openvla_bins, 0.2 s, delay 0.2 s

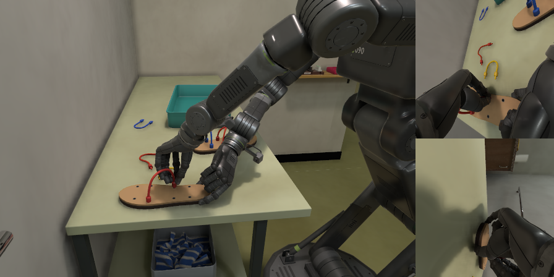R -17 144 735, -76 62 17, 16 43 -89, 38, tips 16 12 124, 15 84 126, 6 46 63, -10 43 56, -22 42 51. L -86 107 739, -11 96 27, 68 27 -68, 0, tips 14 -38 124, 21 -48 125, 4 -55 126, -13 -47 122, -28 -49 109. Base. Camera 454, 1 -91 -42

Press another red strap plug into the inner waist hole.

128 128 128 128 128 128 59 128 128 128 128 128 128 128 128 128 128 128 128 128 128 128 129 134 131 128 128 128 0 128 128 128 128 128 128 128 128 128 128 128 128 128 128 128 128 128 128
